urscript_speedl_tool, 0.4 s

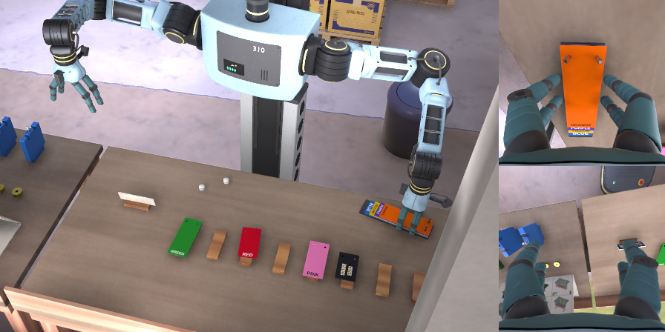R -486 1087 1326, 0 100 0, 92 0 -39, 112, tips 19 -66 131, 19 66 131, -19 66 131, -19 -66 131. L 464 1330 1087, 0 100 0, -46 0 -89, 60, tips 19 38 131, 19 -38 131, -19 -38 131, -19 38 132. Base. Camera 1352, 0 72 70, 100 0 0

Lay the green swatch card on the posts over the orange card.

speedl(in_tool([0.000, 0.000, 0.000, 0.00, 0.00, 0.00]), a=5) # right
rq_move(0) # right
set_thumb([0.000, 0.000, 0.000]) # right
set_index([0.000, 0.000, 0.000]) # right
set_middle([0.000, 0.000, 0.000]) # right
set_ring([0.000, 0.000, 0.000]) # right
speedl(in_tool([-0.035, 0.024, -0.082, 0.00, 0.00, -0.11]), a=5) # left
rq_move(108) # left
set_thumb([0.000, 0.003, 0.000]) # left
set_index([0.000, -0.006, 0.000]) # left
set_middle([0.000, -0.003, 0.000]) # left
set_ring([0.000, 0.003, 0.000]) # left
set_base([0.000, 0.000, 0.000])
